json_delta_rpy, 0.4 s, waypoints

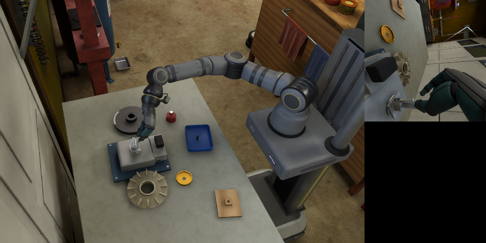R 625 -75 132, 59 10 -80, 6 98 17, 4, tips 13 27 104, 13 52 105, 6 37 62. Base. Camera 758 606 1011, -26 -60 -76, -94 34 4

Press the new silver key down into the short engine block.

{"arm": {"position": {"x": -3.1, "y": 3.3, "z": 8.0}, "rotation": {"roll": 4.8, "pitch": 7.6, "yaw": 1.6}, "thumb": {"thumb_x": -0.3, "thumb_y": -0.2, "thumb_z": 0.0}, "index": {"index_x": -0.7, "index_y": -0.2, "index_z": 0.0}, "middle": {"middle_x": 0.0, "middle_y": 0.0, "middle_z": -0.7}}, "base": {"forward": 0.0, "left": -0.1, "turn_left": 0.0}}
